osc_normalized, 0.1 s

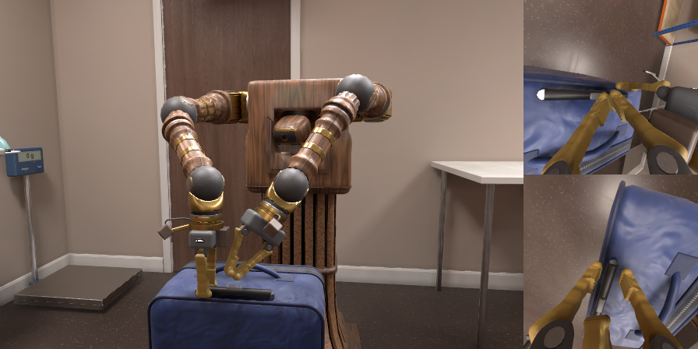R 587 -157 629, 4 0 -100, -100 -1 -4, 29. L 588 -101 663, 31 -53 -79, 40 -68 61, 0. Camera 1296 67 947, -98 -15 -12, -15 99 -1

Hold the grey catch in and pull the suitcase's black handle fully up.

[-0.001, -0.001, -0.010, 0.000, 0.000, 0.000, 0.43, -0.003, 0.002, -0.022, 0.000, 0.000, 0.000, 1.00]
